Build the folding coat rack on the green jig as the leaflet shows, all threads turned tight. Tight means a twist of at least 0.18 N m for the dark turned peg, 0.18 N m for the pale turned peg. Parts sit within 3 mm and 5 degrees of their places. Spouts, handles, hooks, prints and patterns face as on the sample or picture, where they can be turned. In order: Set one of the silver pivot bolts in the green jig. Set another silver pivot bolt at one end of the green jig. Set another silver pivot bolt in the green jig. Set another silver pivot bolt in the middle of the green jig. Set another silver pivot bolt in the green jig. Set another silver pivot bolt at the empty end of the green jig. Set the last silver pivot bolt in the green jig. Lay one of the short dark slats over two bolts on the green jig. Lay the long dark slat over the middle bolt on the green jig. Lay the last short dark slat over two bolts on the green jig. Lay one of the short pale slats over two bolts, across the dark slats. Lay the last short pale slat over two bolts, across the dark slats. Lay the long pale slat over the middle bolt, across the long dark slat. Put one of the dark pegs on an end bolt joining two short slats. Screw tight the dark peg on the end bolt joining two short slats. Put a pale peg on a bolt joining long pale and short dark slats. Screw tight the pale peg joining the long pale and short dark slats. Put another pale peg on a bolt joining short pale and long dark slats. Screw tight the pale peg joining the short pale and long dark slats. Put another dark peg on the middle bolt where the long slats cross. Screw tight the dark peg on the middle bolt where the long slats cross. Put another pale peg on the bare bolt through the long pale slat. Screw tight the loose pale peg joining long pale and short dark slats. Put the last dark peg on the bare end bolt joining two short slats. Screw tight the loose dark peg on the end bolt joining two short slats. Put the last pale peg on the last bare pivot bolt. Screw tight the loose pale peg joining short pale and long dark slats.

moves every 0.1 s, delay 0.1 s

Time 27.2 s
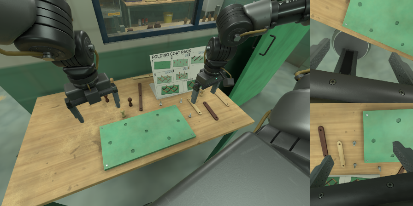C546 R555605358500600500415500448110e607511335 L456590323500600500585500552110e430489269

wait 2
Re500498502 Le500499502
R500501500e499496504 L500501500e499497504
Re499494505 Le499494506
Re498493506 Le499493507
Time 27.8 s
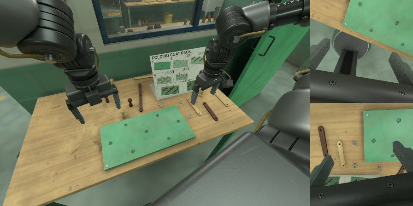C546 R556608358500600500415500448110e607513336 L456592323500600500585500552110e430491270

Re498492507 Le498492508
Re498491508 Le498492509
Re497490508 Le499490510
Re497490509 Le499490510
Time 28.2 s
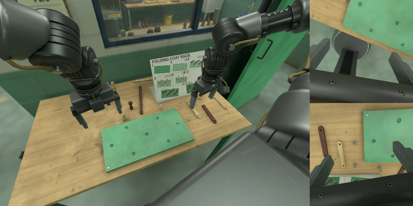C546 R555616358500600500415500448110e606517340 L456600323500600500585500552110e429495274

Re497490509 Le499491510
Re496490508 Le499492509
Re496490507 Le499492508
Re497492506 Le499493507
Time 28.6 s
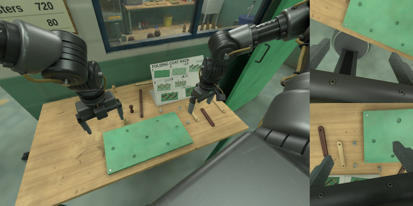C546 R555625358500600500415500448110e604521343 L456609323500600500585500552110e429500278

R500499499e498493505 L500499500e499494506
Re498494504 L500499499e500495505
Le500496503
R500499500
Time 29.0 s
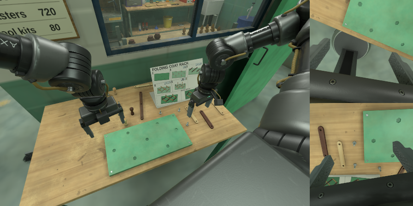C546 R555629358500600500415500448110e603524345 L456614323500600500585500552110e429503280

hold
hold
hold
R506495502500500500460 L495502494500497500500e489502500
R514490505501500500460 L488505488500494500500e478505499
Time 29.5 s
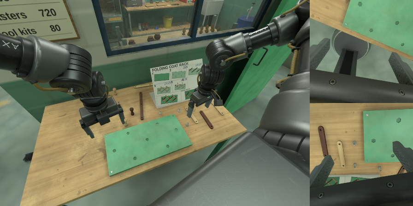C546 R556630358500600500415500448110e603524345 L456614323500600500585500552110e429503280

R524484510501500500460 L479509479500489500500e469505496
R531480512 L473512472500485500500
R537479511501500500460 L467515465500482500500
R540482509501500500460e533510472 L464517462500480500500e452512488
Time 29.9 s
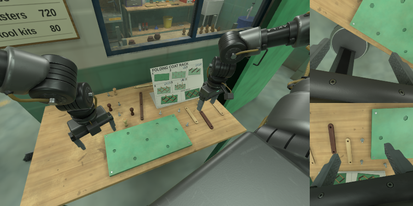C546 R568622363499600501415500448067e617526335 L445619312500600500572500569110e414506278

R543489505500500500461e529506472 L463518460500479500500e444521486
R542497502500500500500e523501473 L462518460500479500500e443525483
R535513497500500501500e520507479 L461518461500479500500e444528478
R524528492499500501500 L461518461500479500500e449527475
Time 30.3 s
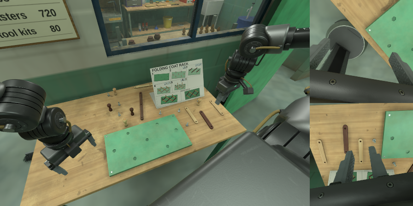C546 R583620365498600501415499447028e625528327 L432626298500600500552499585110e396513273

R509539490499500501500 L462518460499479500500e451529471
R497543491499500501500 L463518461499479500500e451533466
R486543493499501501500e506560508 L462518461499479500500e454534461
R480540496499501501500e504589505 L462518462500479501500e457533457
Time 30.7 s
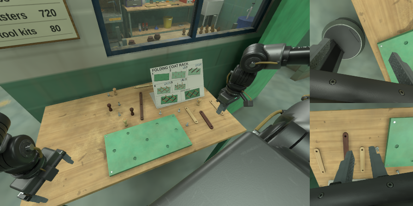C546 R585638361495600499415496448028e630544326 L414634280501600500520500598110e370529256

R476539498e495592505 L462518461500479501500e461531452
R474538500499500500500e484569511 L463518461500480500500e465532446
R472537503e478547516 L462518460500480500500e469530440
R471536506e476535517 L461518460500479500500e476525438
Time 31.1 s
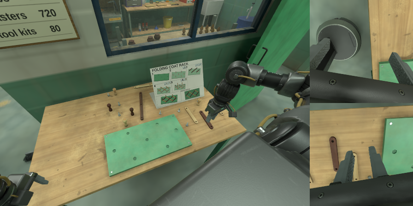C546 R576652361494600498415494448028e628570328 L400641266500600500495500600110e358539240

R472536510500500499500e474529518 L461518461500479500500e481525435
R474535514500500499500e472523520 L462518461500479500500e485526434
R476534519500500498500e470518521 L463518460499479501500
R479531524501500498500e469514521 L464517461499479501500
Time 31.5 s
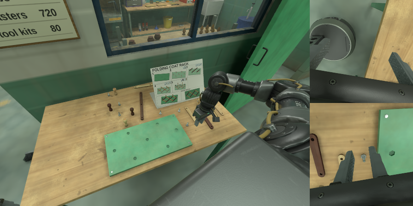C546 R565667365496600497415495448028e618583335 L385648250501600500465500594110e349549213

R483528528502500498500e470510520 L466516465500481500500e502517440
R487524530502500498500e472506518 L470515469500484500500e505517448
R491517526502500498500e476503515 L477511476500488501500
R495510519502500498500 L486506486500492501500
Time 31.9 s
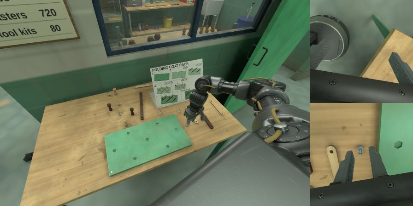C546 R558678377499600499415498448028e605587344 L372655235501600500442501582110e350556189

R499505511 L494503493500496500500
R501502504
hold
hold
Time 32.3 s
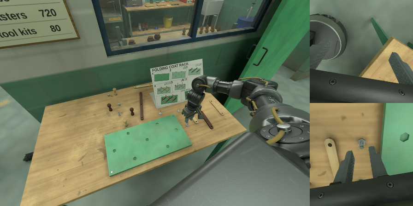C546 R557680381500600500415500448028e600588346 L369656233500600500438500578110e350557183

hold
R500506500
R500513500
R500520499
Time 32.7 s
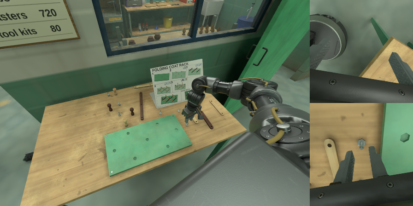C546 R557682381500600500415500448028e601589346 L369656233500600500438500579110e351557183

R500521499
R500518499
R500513500
R500507500
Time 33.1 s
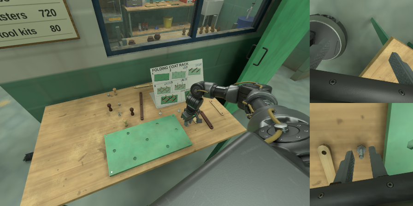C546 R557689380500600500415500448028e598593345 L369656233500600500438500579110e350557183

hold
R500500500
R500500500500500500472
hold
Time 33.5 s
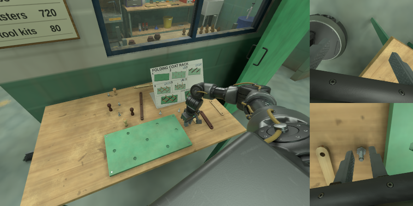C546 R557691381500600500415500448022e598594345 L369656233500600500438500579110e350557183

hold
hold
hold
hold
R499492500500498500500
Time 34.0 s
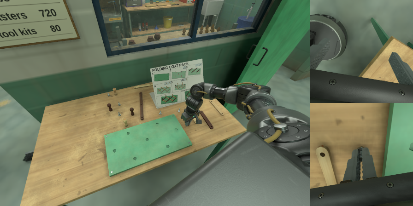C546 R557691381500600500415500448006e598594345 L369656233500600500438500579110e350557183

R497484498500496500500
R489477492500492500500
R478475483500488500500
R466479476500484500500e490493509
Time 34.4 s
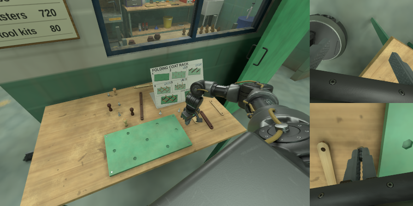C546 R554684378500600500419500441006e599591346 L369656233500600500438500579110e350557183

R457486471499482500500e481491514 L499500500
R454493469499481500500e473491517
R453497468500481500500e468494517
R454499468500482500500e463495517
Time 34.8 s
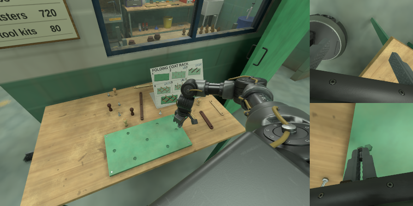C546 R537679367500600500437500423006e589588352 L369656233500600500438500579110e350557183

R453499467499482500500e458495517
R455499468499482500500e455497514
R454500467500481500500e451498512
R453500467500481500500e448499509
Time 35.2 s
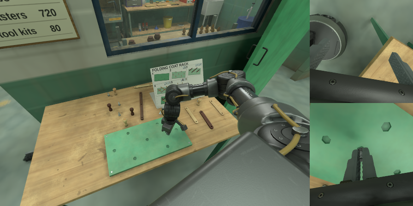C546 R520678355500600500456500410006e575586357 L369656233500600500438500579110e350557183

R453500467500481500500e443496507
R454500468500482500500e443498502
R453500468500482500500e441497499
R454500468500482500500e441495496
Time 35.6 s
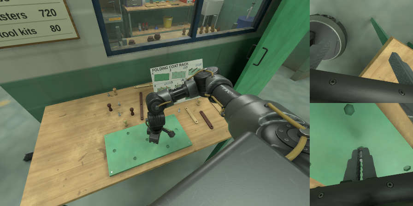C546 R499679340500600500484500401006e547585360 L369656233500600500438500579110e350557183

R455499468500481500500e441497491
R458499470499483500500e450501488
R463500474499486500500e458503487
R474500482500490501500
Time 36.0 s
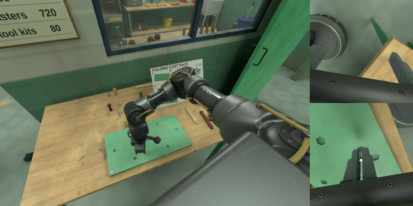C546 R483679329501600500507500400006e530585357 L369656233500600500438500579110e351557183

R483499488500493501500
R492499494500496500500
hold
hold
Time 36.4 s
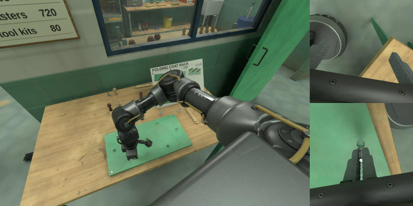C546 R474678323500600500518500402006e520585353 L369656233500600500438500579110e350557183

R501506501
R502512501500500501500
R502516501
R502517501
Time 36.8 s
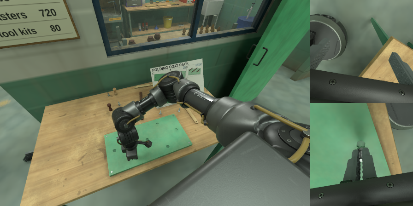C546 R474681323500600500518500402006e521587353 L369656233500600500438500579110e351557183

R501513501
R500509500
R499506500
R500506500
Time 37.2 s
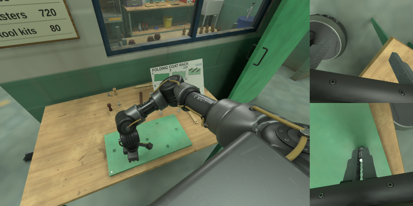C546 R475686324500600500518500402006e521591352 L369656233500600500438500579110e350557183

hold
hold
R501501500500500500514
hold
hold
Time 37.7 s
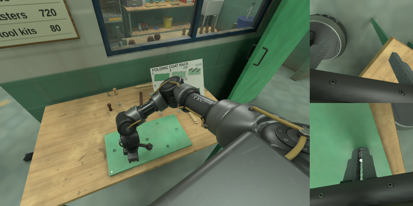C546 R475688324499600500518500402006e522591352 L369656233500600500438500579110e350557183

hold
R500499500500500500508
R500492500
R500483500
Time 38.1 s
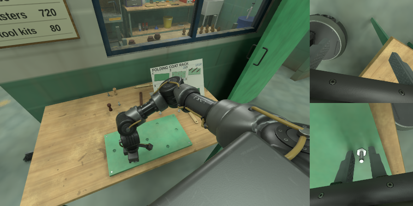C546 R475688324500600500518500402028e521591351 L369656233500600500438500579110e350557183

R500473500
R500468500e494471508
R500471500e491468507
R500479500e492475504
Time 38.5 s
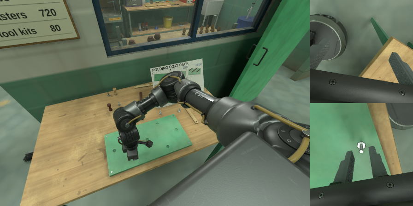C546 R475677324499600500518500402028e520581355 L369656233500600500438500579110e350557183

R500490500e497488502
Re499497500
R501500500
hold
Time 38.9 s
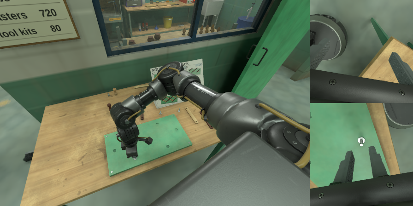C546 R475673324500600500518500402028e519578355 L369656233500600500438500579110e351557183

hold
B504500496
B514500484
B529499466
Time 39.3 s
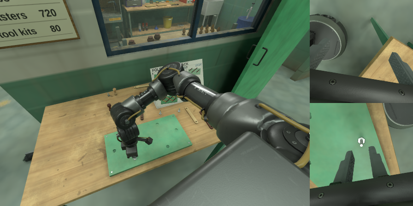C546 R475673324500600500518500402028e519578356 L369656233500600500438500579110e350557184

L499501506 B543498450
B553497440
R500503506 B559497434
B559496433
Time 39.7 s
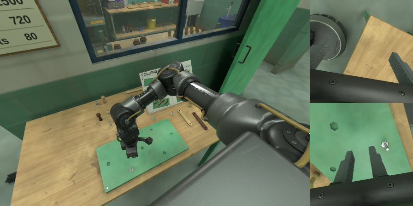C546 R475673324500600500518500402028e520578356 L369656234500600500438500579110e351557184

L502498499 B555497437
B547497447
B535498461
L502499497 B520499477
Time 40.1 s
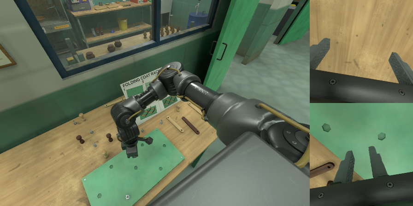C547 R475673323500600500518500402028e520578354 L369656233500600499438501579110e351557183

L501499495 B509499497
R500497494 L501499492 B512500514
R500497495 B526500530
L499501500 B541501546
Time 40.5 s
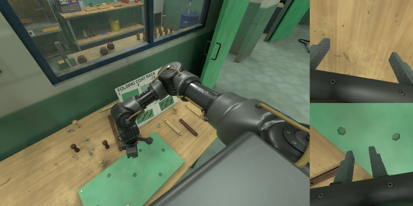C546 R474672324499600500518501402028e515578359 L368656234500600500438500579110e348557185

R495504507 B551502557
R495504506 L496503506499499500500 B558503565
B560503566
B556503562
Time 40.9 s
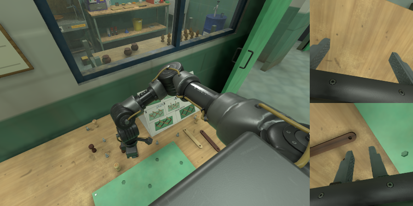C547 R475673323500600499518500402028e514578356 L369656232500600499438500578110e350557180

B547502555
B536502542
B523501527
L502498500 B509501512
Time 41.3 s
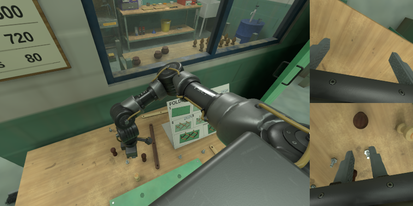C546 R475673323500600500518500402028e520578355 L369657232500600500438500578110e352557183

R504499499 L503498500 B499501508
L503498498 B493501517
L502499497 B491500531
R498499498 B488500544
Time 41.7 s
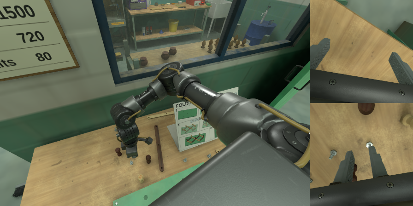C546 R475673324500600500518500402028e519578355 L369656233500600500438500578110e350557183

L498501498 B486500554
B483500563
B482499570
B480499576
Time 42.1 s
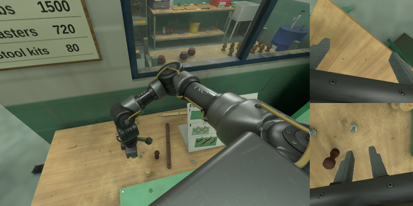C546 R475673323500600500518500402028e517578354 L369656232500600500437500578110e353557177

L501499499 B479499579
B479499579
R500500500 L500500500 B480499579
B481499575
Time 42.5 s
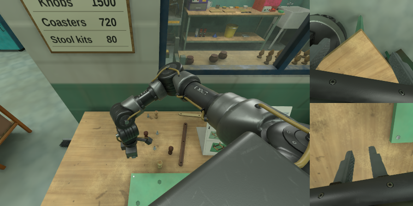C546 R474673324500600500518500402028e519578355 L369656232500600500437500578110e351557183

B482499569
B484499560
B486499552
B489500541
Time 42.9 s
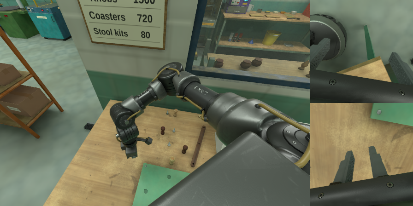C546 R474673324500600500518500402028e519578356 L369656233500600500437500578110e351557183

L500500502 B492500529
R501501502 L500500503 B496500515
R502501502
hold
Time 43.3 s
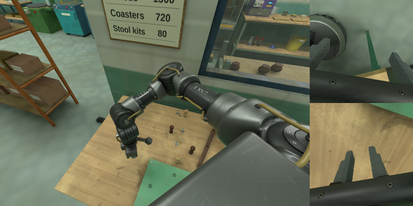C546 R474673324500600500518500402028e519578356 L369656233500600500437500578110e351557184

L501500502
hold
hold
hold
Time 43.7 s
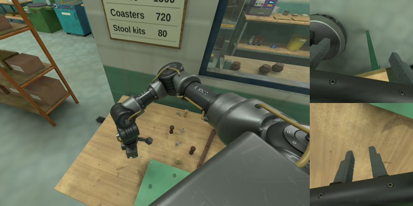C546 R475673323500600500518500402028e519578355 L369656233500600500438500578110e350557183

hold
hold
R505501506
R511501513
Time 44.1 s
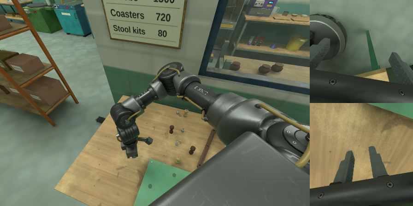C546 R475673324500600500518500402028e520578356 L369656233500600500437500578110e350557183

R519502524
R526503532500501500500
R532504540
R534504543
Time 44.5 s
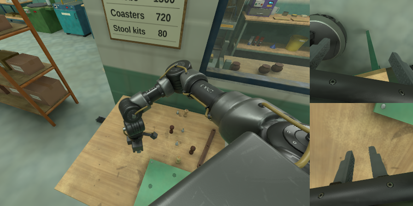C546 R483674334500600500518500402028e534577360 L369656233500600500437500578110e351557184

R535504545500501500500e542492509
R535504544e541491507
R535503545e539491505
R536503545500501500500e537493503
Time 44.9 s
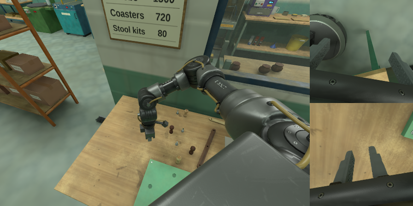C546 R498676352500600500517500401028e551574363 L369656233500600500437500578110e350557183

R536504545e533494501
R536505545500501500500
R536504545
R536504545501501500500
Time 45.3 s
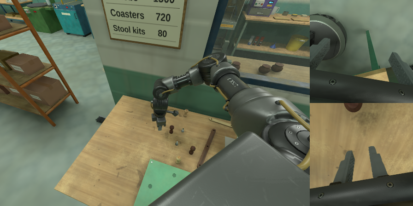C546 R511677369500600499516499401028e560572363 L369656233500600500437500578110e350557183

R535504544501501500500
R535504544
R535504544500501500500e506499499
R535504544
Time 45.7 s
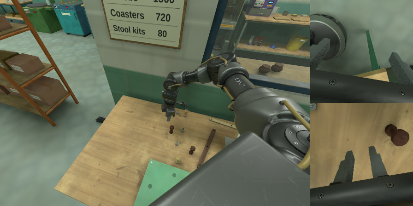C546 R525679387499600500515500401028e568572363 L369656233500600500437500578110e350557184

R532503541501501500500
R528503535
R520502527
R513501518
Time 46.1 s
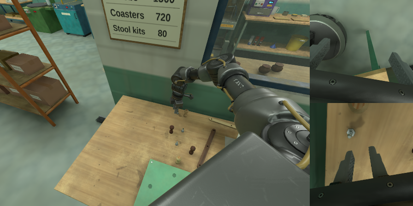C546 R539680403499600500513500401028e567574362 L369656233500600500437500578110e350557183

R507501508
R502501502500501500500
hold
hold
